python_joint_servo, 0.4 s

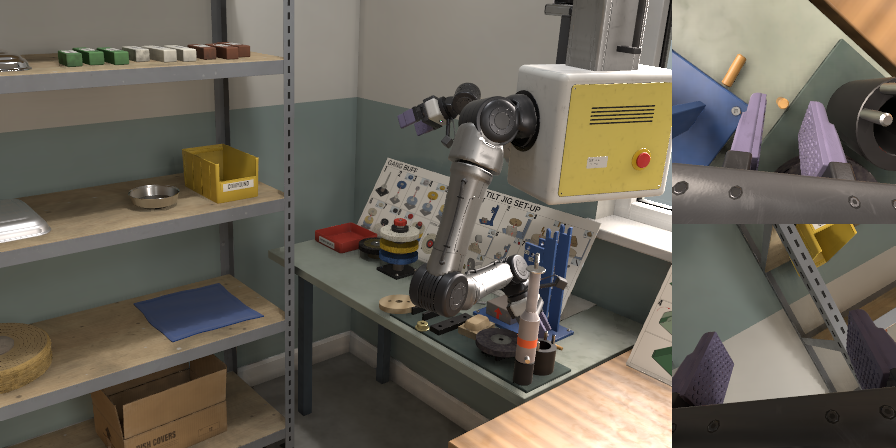R joints 49 -10 -47 99 21 -76 40, 527 201 503, 57 66 -49, -57 75 35, 94. L joints -15 24 -56 113 33 -77 102, 70 15 58, -36 -40 -84, -74 67 0, 30. Torso joints 454. Base. Camera -1289 994 888, 90 -28 -33, -29 -96 2
right.servo_j([0.848, -0.181, -0.821, 1.727, 0.361, -1.321, 0.695])
right.gripper.move(0.094)
left.servo_j([-0.260, 0.412, -0.973, 1.980, 0.569, -1.350, 1.781])
left.gripper.move(0.030)
torso.move(0.454)
base.move(0.000, 0.000, 0.000)

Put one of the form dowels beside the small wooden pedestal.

left.servo_j([-0.269, 0.375, -0.990, 1.887, 0.544, -1.286, 1.753])
